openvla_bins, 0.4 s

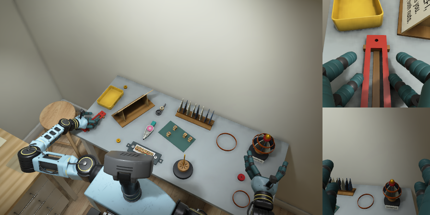R 386 201 976, 30 -71 64, 95 28 -13, 112, tips 19 -66 131, 19 66 131, -19 66 131, -19 -66 131. L -417 70 1614, 52 -16 84, 77 50 -39, 52, tips 19 34 131, 19 -34 131, -19 -26 134, -19 26 134. Base. Camera 1366, -1 -60 -80

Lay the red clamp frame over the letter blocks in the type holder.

128 128 128 128 128 128 255 128 128 128 128 128 128 128 128 128 128 128 128 128 115 107 128 128 128 119 128 128 128 128 128 128 128 128 128 128 128 128 128 128 128
